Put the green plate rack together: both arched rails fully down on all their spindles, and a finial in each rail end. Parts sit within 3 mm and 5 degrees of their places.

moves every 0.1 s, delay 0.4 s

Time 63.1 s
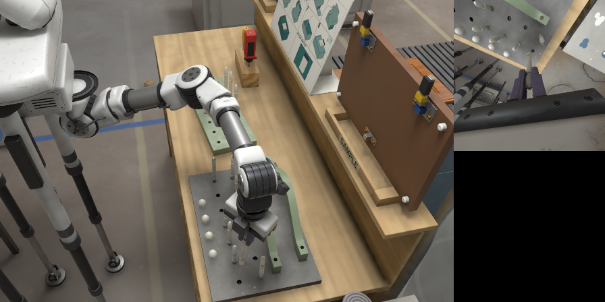C546 R511710388493600503577507436011e481663470

R491488555500500500500e492503553
R491492556500500499500
R491495556
R491498556
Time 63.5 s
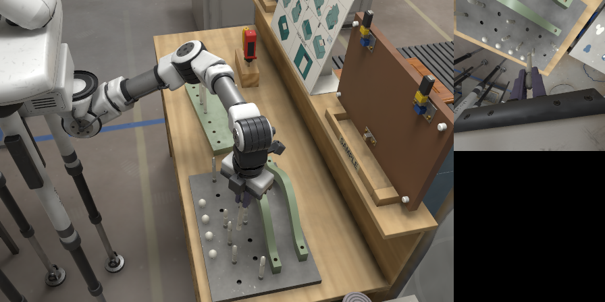C546 R508700404494600502576506436011e478658484

R491500556
R491502557499500500500
R490503557
R490505557e467505546
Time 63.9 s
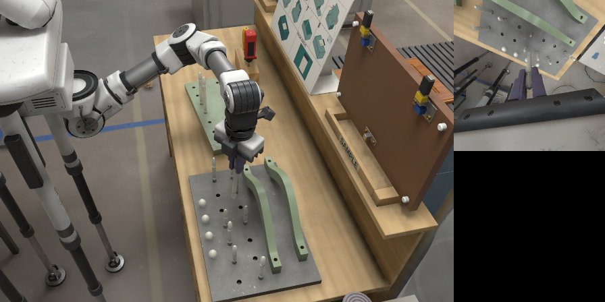C546 R505696427496600502577504436011e473658506

R490506556500500500500e464503542
R490507555
R490507555500500499500
R490508556
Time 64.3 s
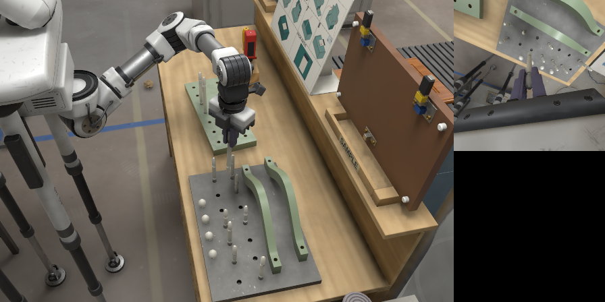C546 R501697449496600501577503436011e464661526

R490508556
R490509556500500500500e456508528
R490510556e449496523
R490510556500500499500e450498520
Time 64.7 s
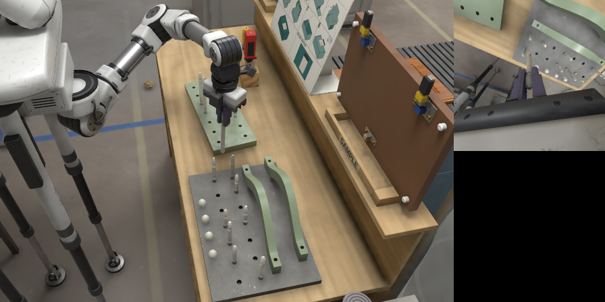C546 R496700475498600500577502436011e445667546

R490511555e456507518
R490514554e455503514
R490515554500500500500e457503511
R490516554
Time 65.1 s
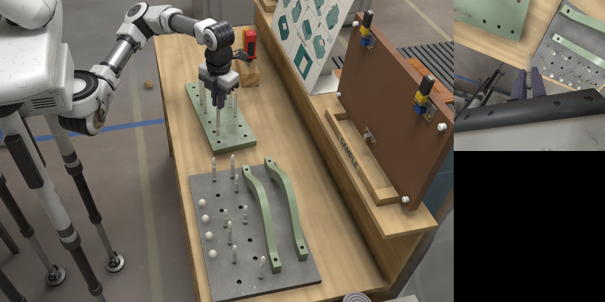C546 R492703497498600500577501436011e426668556

R490520552e467517510
R491526549500500500500e467507505
R492530543e471504503
R494530529
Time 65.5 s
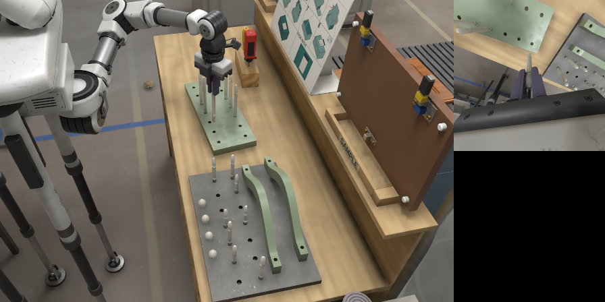C546 R488709519500600499577500436011e410671562

R497527515
R499517505
hold
hold
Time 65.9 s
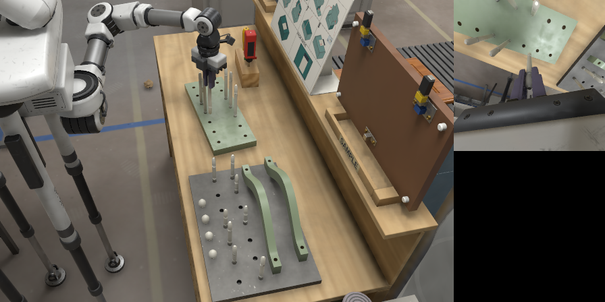C546 R484719538500600499577500436011e399675563

hold
hold
R500508500
R500516500
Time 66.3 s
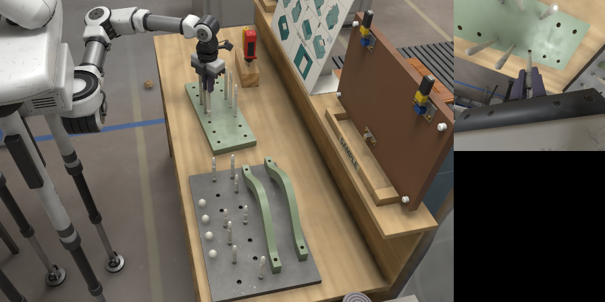C546 R484725540500600499577500436011e398678564

R500520500
R500518500
R500516499
R500517499
R500517500
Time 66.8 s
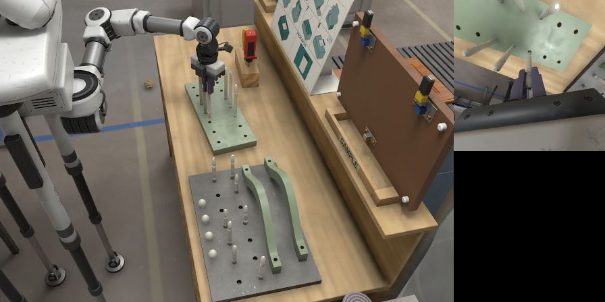C546 R484729540500600499577500436011e398680565

R500520500
R500516500499500500500
R500510500
R500505500
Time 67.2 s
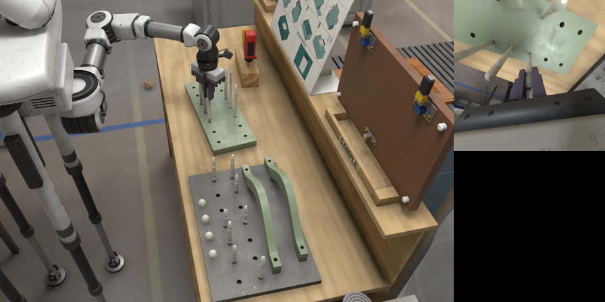C546 R484734540500600500577500436011e398682565

R500501500
hold
hold
R500501500500500500517
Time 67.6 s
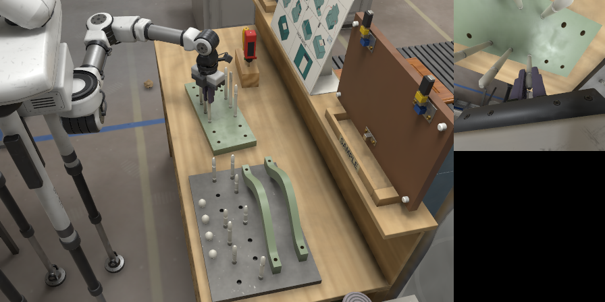C546 R484737540501600499577499436011e398683565

hold
hold
R500500500
hold
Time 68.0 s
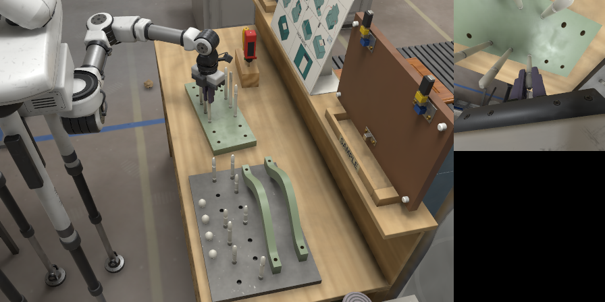C546 R484737540501600499577499436011e398683565

hold
hold
R500488500
R501474500
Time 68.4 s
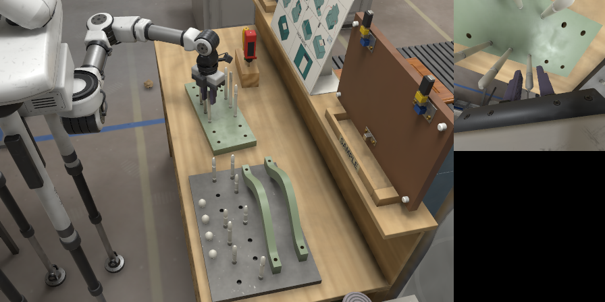C546 R484737540501600499577499436028e398683565

R501464499
R502463495
R506472481
R511484465
R515495453
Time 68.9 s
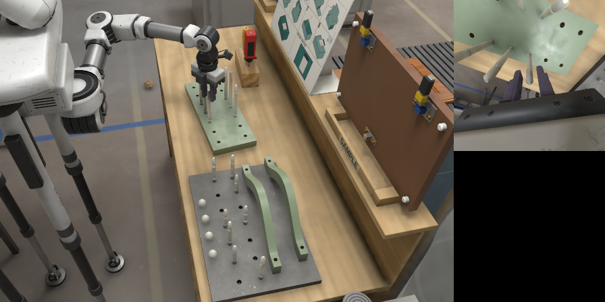C546 R484731540501600499577499436028e398679564

R517501448
R517505446
R517507445
R516508445
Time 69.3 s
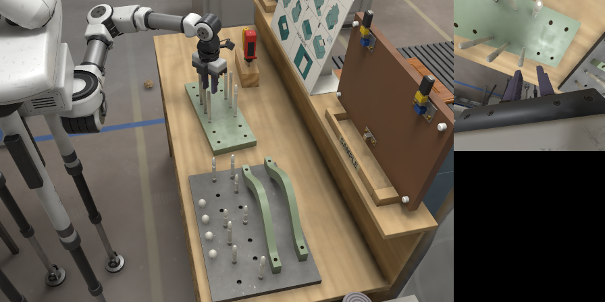C546 R486721533500600499577499436028e402675563

R516509446e542492484
R516510446
R517511446
R516513448
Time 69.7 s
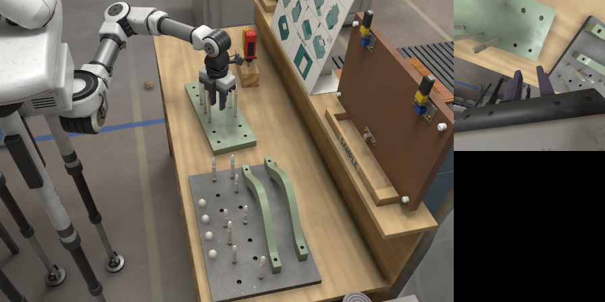C546 R494723509500600499577500436028e422671559

R515516452
R510518465
R506519479
R502513493
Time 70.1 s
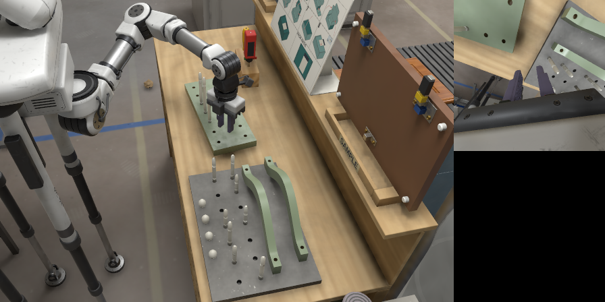C546 R499726490500600499577500436028e436669553

hold
R500500500
hold
hold
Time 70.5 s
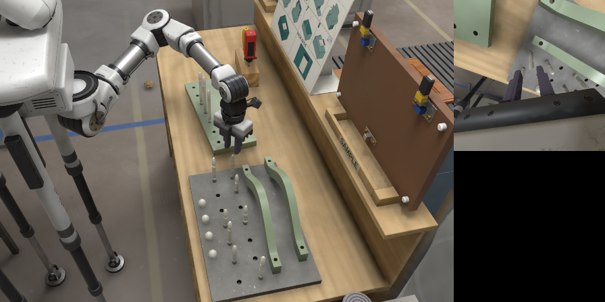C546 R504733475500600499577500436028e449671545

R500510500
R500521500
R500526499
R500523499
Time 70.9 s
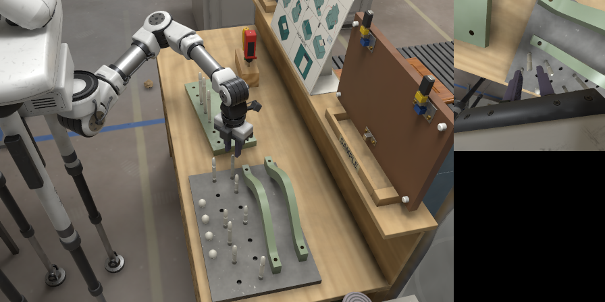C546 R504734474500600499577500436028e449672545

R500514500
hold
hold
R500499500500500500472
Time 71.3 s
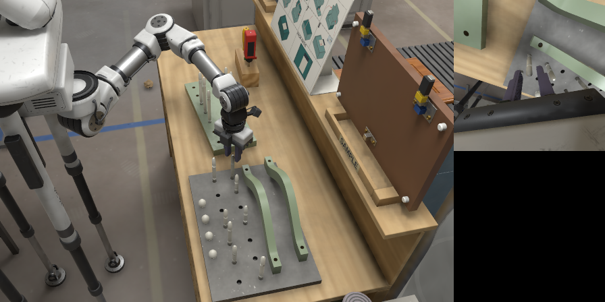C546 R504741474500600499577500436028e450675546

hold
R500500500
hold
hold
hold
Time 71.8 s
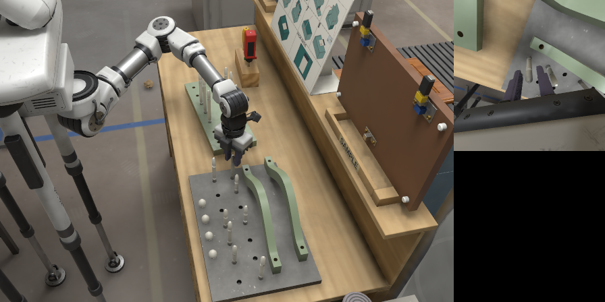C546 R504744474500600499577500436028e451676546

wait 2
R500488501
R500477504
R499468517
R498467531
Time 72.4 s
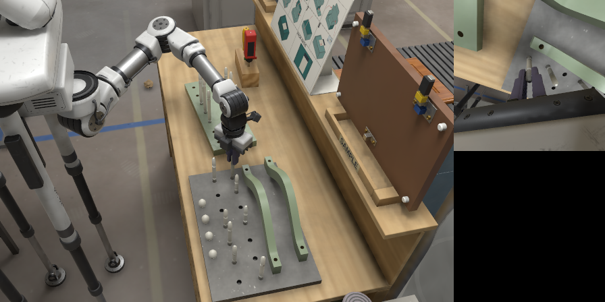C546 R504744474500600499577500436011e451676546

R497467543
R496469549
R496470551
R496471552
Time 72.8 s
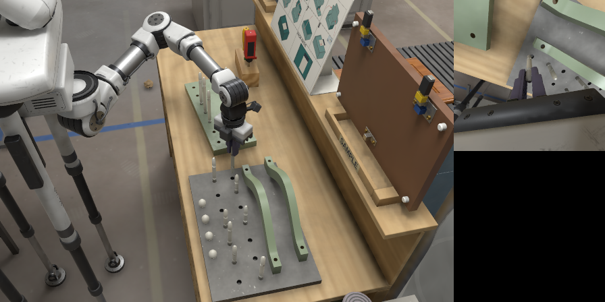C546 R504735478500600499577499436011e448673547

R496472552
R496473552500499500500
R496473552
R496473553
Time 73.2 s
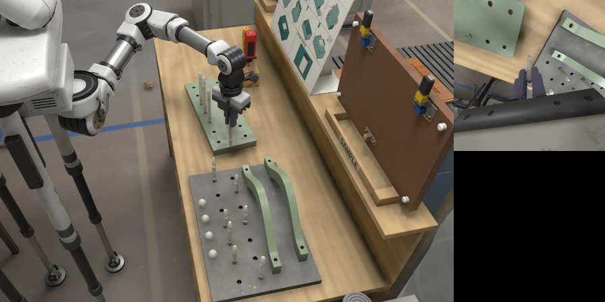C546 R502723498500600499577499436011e434669554

R496473553
R495474553
R495474552
R496475552
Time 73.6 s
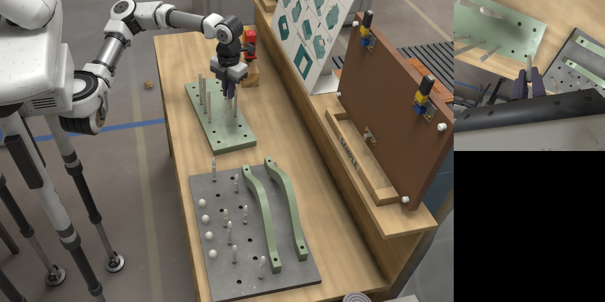C546 R500710521501600498577498436011e420668558

R496475553
R496475553
R495476554
R495481554
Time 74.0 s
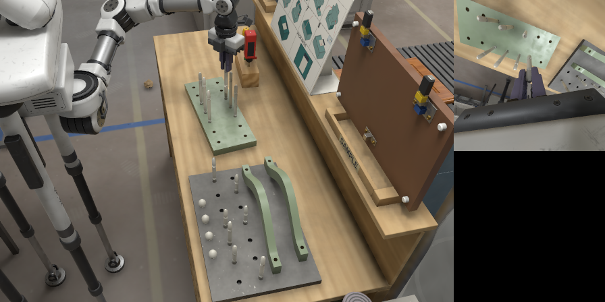C546 R498699542501600498577498436011e414666559

R495494554
R496509551
R497529543
R498544534
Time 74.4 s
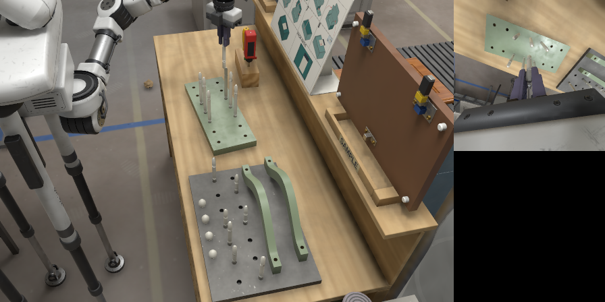C546 R496690564501600498577498436011e413665558

R498554523
R498557515
R499558509
R500557505
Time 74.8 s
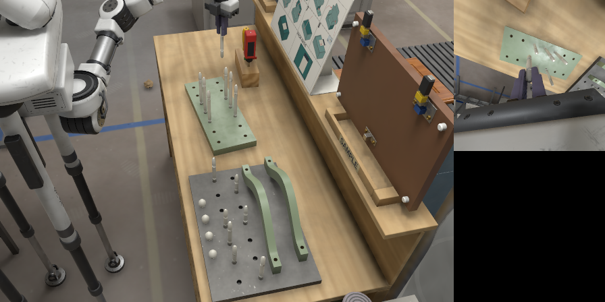C546 R495696580501600499577498436011e413667560

R499548502
R499536500500501500500
R500519500
hold
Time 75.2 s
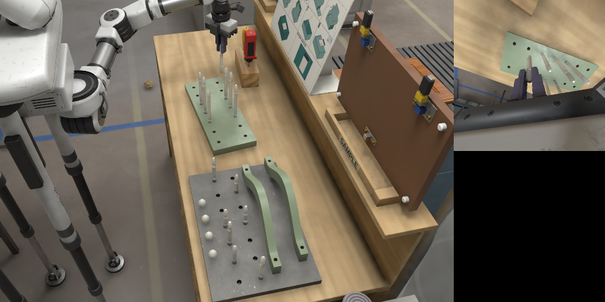C546 R495722587502600499577498436011e409682564

hold
hold
hold
R500508500
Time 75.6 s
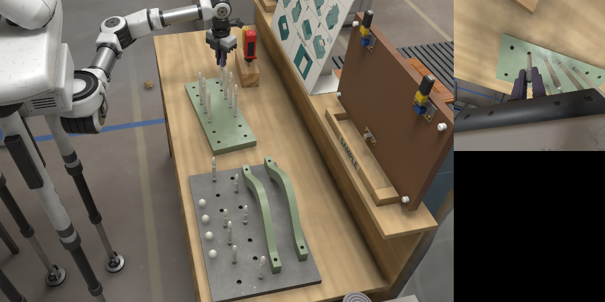C546 R495731587502600499577498436011e408687565

R500516500
R499520500
R499517500
R500517500
R500517500
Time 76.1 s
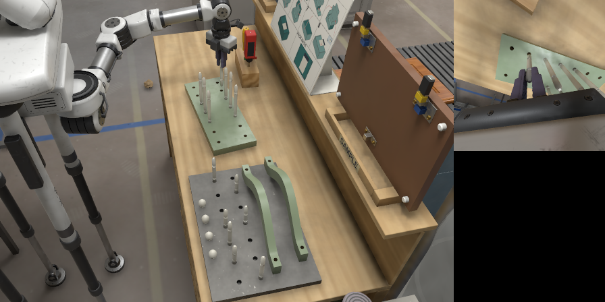C546 R495733587502600499577498436011e408687565

R500518500
R500520500
R500516500
R500510500
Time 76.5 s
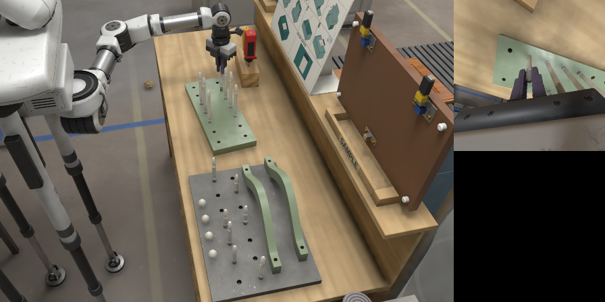C546 R494739587502600499577498436011e407690566

R500505500
R500502500
R500501500
hold
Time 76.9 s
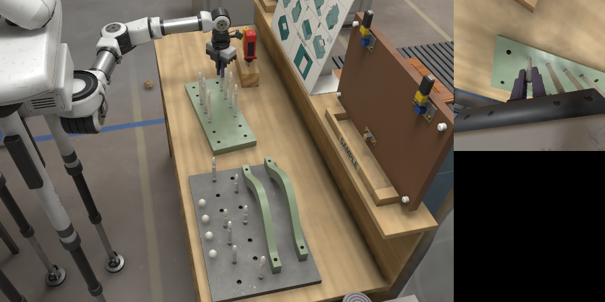C546 R494743587502600499577498436011e407692566

hold
R500501500500500500518
hold
hold
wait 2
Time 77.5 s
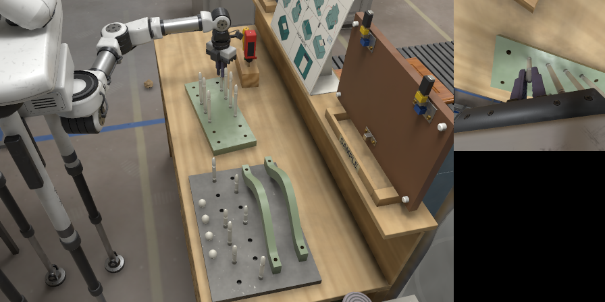C546 R494743587502600499577498436011e407692566

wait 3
R500487500
R500472500
R500456498
R500449493
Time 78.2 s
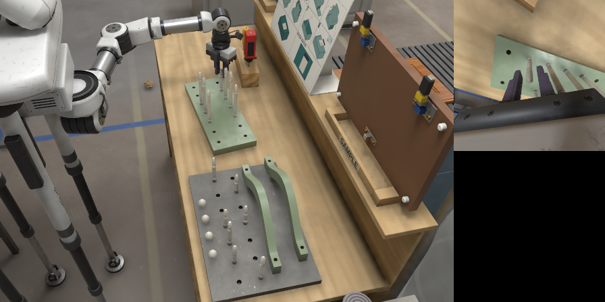C546 R494743587502600499577498436029e407692566

R500449482500499500500
R499455469
R498469456
R498482448
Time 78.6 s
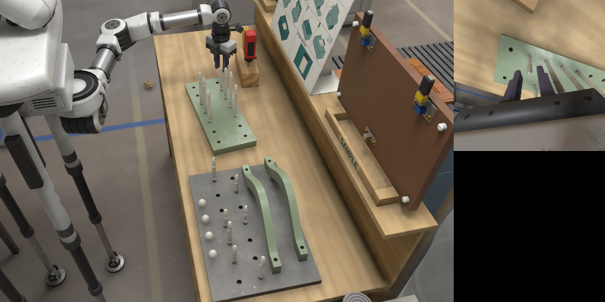C546 R494734587502600499577498436029e408688565

R498495444
R498502442
R497507441e500496499
R498508441e503496499
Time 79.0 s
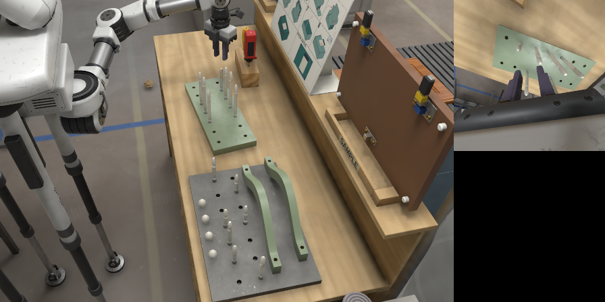C546 R494716575502600499577498436029e407678564

R498509441e508495498
R498509442e511497498
R497510442
R497509442
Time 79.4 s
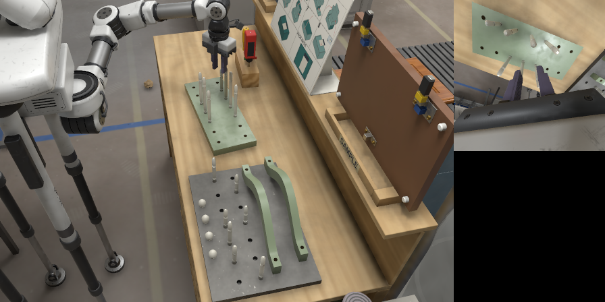C546 R493716553501600500577499436029e405676563

R498509442
R498510442
R498511442
R497511442
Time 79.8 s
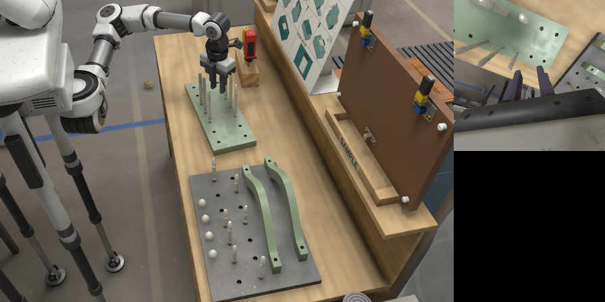C546 R492720526501600500577499436029e411674562

R497511442
R497512443
R498514444e539493481
R498515447e538493479
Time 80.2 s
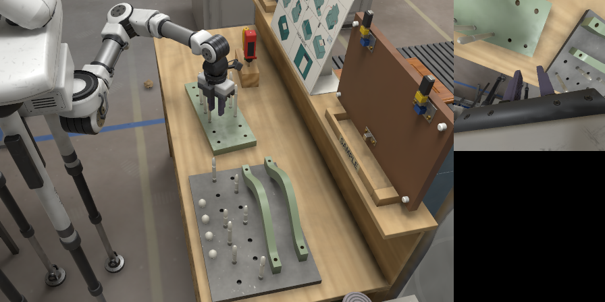C546 R491724506500600499577499437029e420673560

R498517461
R498517476
R499511490
hold
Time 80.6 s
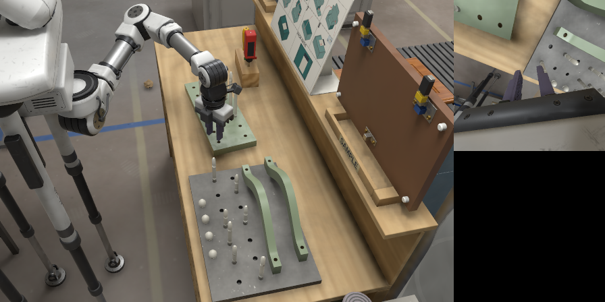C546 R490729483500600499577500437029e435670554

R500500500500501500500
hold
hold
R500511500
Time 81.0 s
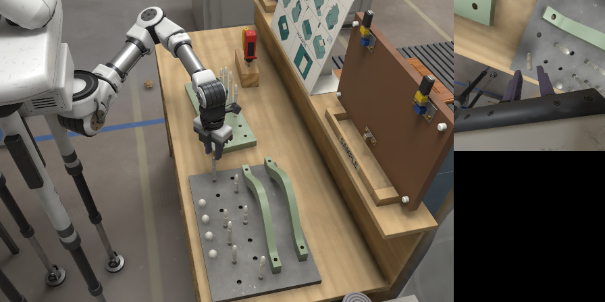C546 R489735471500600499577500437029e444670548

R500521500
R500526500
R501522501
R500514500
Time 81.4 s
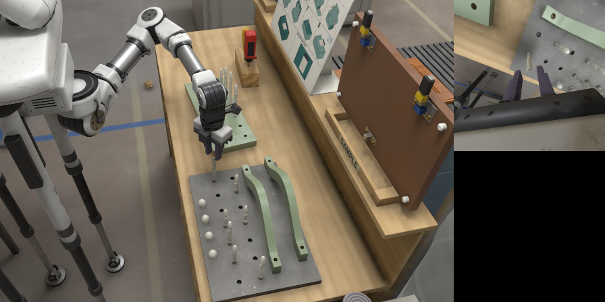C546 R489735471500600499577500436029e444671549

hold
hold
R500499501500500500471
hold
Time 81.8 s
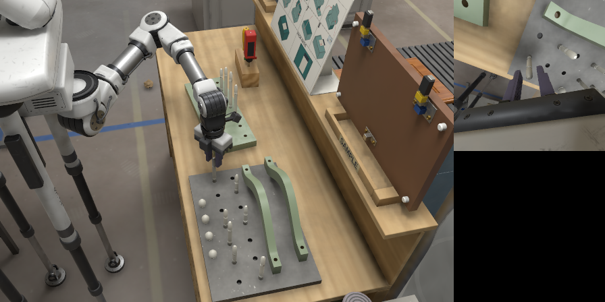C546 R489743471500600499577500436029e446674549

hold
hold
hold
hold
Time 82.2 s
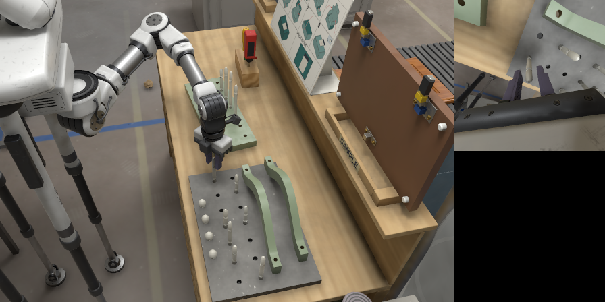C546 R489745471500600499577500436029e446675549

hold
hold
hold
hold
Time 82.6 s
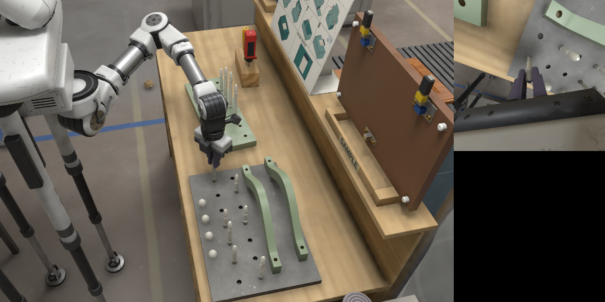C546 R489745471500600499577500436011e446675549

R500488500
R500476503
R498465514
R496461527
R494461539
R493465545
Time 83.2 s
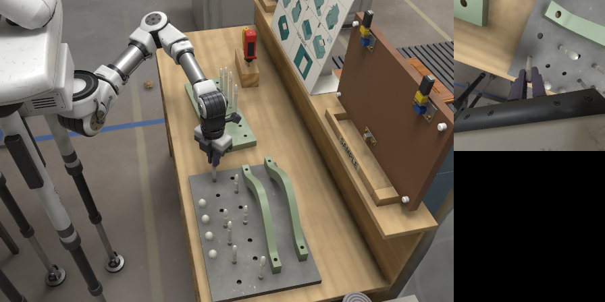C546 R489740472500600499577500436011e445672549

R492469548
R492470550
R492471550
R492472551
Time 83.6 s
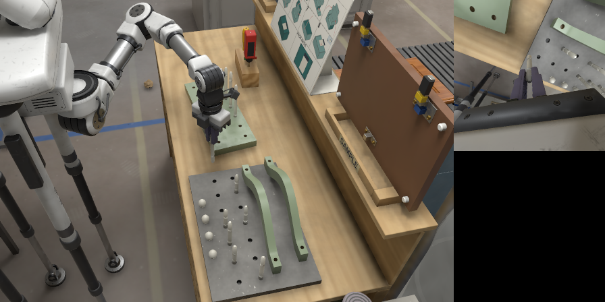C546 R487727483500600499577499436011e435669553

R492473551
R491474552500499500500
R491475552
R491475552
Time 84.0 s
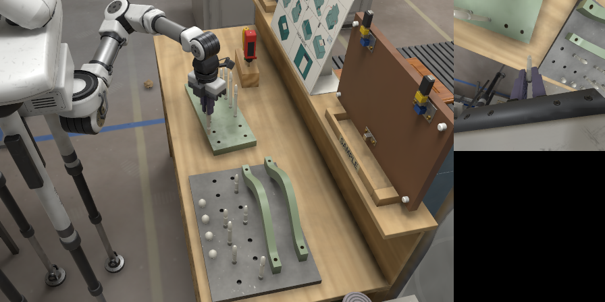C546 R484715503500600499577499436011e417669559

R491476552e475489497
R491476552e475481493
R491476552e480485494
R491476552501500500500
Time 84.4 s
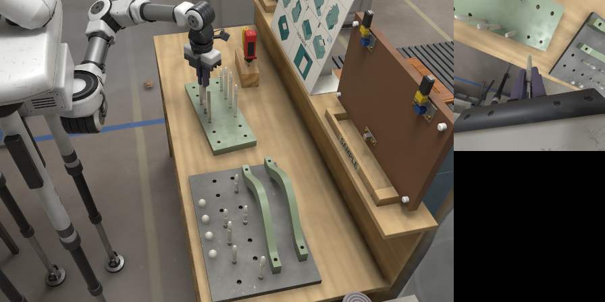C546 R480704523501600498577498436011e404670562

R492479553
R491484553e493497498
R491498552e490492496
R491513549e489497498
